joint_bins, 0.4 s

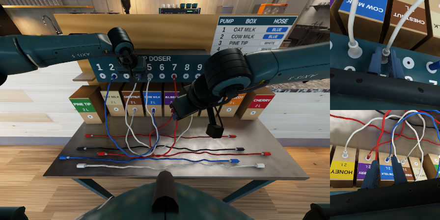R joints 117 37 -98 131 -96 69 -113, 382 -49 1044, 42 25 -87, -52 85 -1, 26. L joints 110 31 -101 89 -106 71 -117, 618 135 1069, 60 1 -80, -2 100 0, 15. Torso joints 367. Base. Head 0 41. Camera 113 0 1303, 75 0 -66, 0 -100 0

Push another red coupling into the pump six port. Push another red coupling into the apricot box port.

128 128 128 128 128 128 128 61 128 128 128 129 129 129 128 59 128 128 128 128 128 128
